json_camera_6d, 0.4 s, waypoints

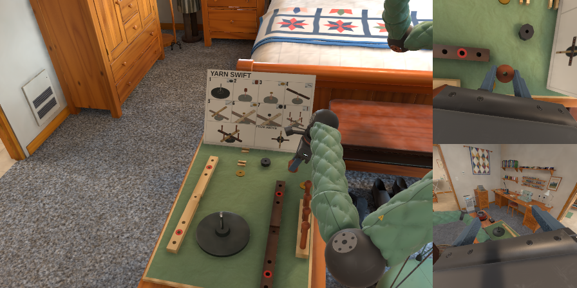R 411 -502 1062, -77 48 -41, -63 -65 43, 110. L 273 70 1302, -30 65 70, 36 -60 71, 34. Camera 964, -6 -78 -62
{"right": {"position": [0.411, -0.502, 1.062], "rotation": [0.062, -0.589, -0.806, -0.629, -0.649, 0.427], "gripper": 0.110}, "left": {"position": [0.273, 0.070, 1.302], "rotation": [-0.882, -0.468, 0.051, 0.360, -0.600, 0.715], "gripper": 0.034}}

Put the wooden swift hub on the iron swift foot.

{"right": {"position": [0.410, -0.501, 1.062], "rotation": [0.062, -0.589, -0.806, -0.629, -0.650, 0.426], "gripper": 0.110}, "left": {"position": [0.171, 0.112, 1.200], "rotation": [-0.911, -0.411, -0.017, 0.263, -0.614, 0.744], "gripper": 0.020}}
